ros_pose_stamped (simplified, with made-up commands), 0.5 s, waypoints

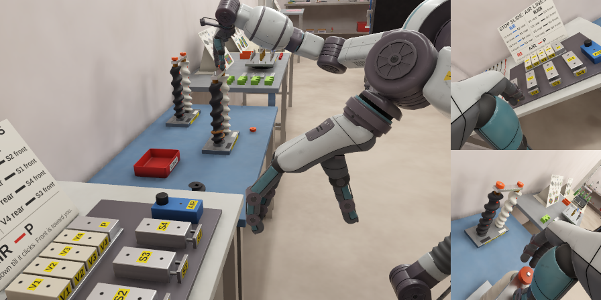R 684 -800 341, -1 0 -100, 14 -99 0, 50, tips 21 23 153, 34 93 154, 9 93 155. L 542 345 329, 0 0 -100, -100 0 0, 119, tips 22 14 152, 30 -130 154, 6 -130 154. Base. Camera 650 850 664, 2 -92 -40, -100 0 -4
right_pose: {position: {x: 0.6839, y: -0.7997, z: 0.3409}, orientation: {x: -0.998, y: -0.069, z: 0.002, w: 0.001}}
right_gripper: {position: 0.0503}
right_thumb: {thumb_x: 0.0213, thumb_y: 0.0226, thumb_z: 0.1534}
right_index: {index_x: 0.0336, index_y: 0.0932, index_z: 0.1544}
right_middle: {middle_x: 0.0093, middle_y: 0.0932, middle_z: 0.1547}
left_pose: {position: {x: 0.5424, y: 0.3450, z: 0.3295}, orientation: {x: -0.707, y: 0.707, z: 0.002, w: 0.001}}
left_gripper: {position: 0.1190}
left_thumb: {thumb_x: 0.0215, thumb_y: 0.0136, thumb_z: 0.1519}
left_index: {index_x: 0.0299, index_y: -0.1297, index_z: 0.1536}
left_middle: {middle_x: 0.0058, middle_y: -0.1302, middle_z: 0.1545}
base: {forward: 0.0000, left: 0.0000, turn_left: 0.000}

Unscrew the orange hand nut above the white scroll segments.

right_pose: {position: {x: 0.6819, y: -0.8025, z: 0.3427}, orientation: {x: -0.998, y: -0.070, z: 0.002, w: 0.001}}
right_gripper: {position: 0.0396}
right_thumb: {thumb_x: 0.0213, thumb_y: 0.0289, thumb_z: 0.1534}
right_index: {index_x: 0.0336, index_y: 0.0891, index_z: 0.1544}
right_middle: {middle_x: 0.0093, middle_y: 0.0872, middle_z: 0.1547}
left_pose: {position: {x: 0.5426, y: 0.3455, z: 0.3291}, orientation: {x: -0.707, y: 0.707, z: 0.002, w: 0.000}}
base: {forward: 0.0000, left: 0.0002, turn_left: 0.000}
